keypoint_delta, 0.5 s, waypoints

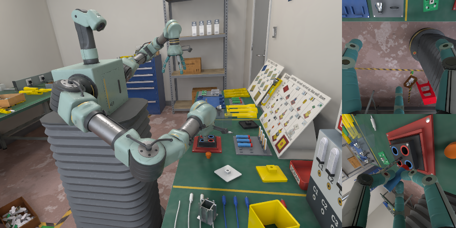R 114 435 855, 10 68 73, -82 47 -32, 15, tips 0 -17 146, 11 6 145, -13 9 145. L 16 217 1277, 0 100 0, 33 0 -94, 142, tips 0 82 147, 71 -41 147, -71 -41 147. Base. Camera 532, -3 37 93, 100 8 0

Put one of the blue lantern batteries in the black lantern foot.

R503524513479499503500482515t500503499i501500500m503495498 L500500500500500500500500500 B500500500
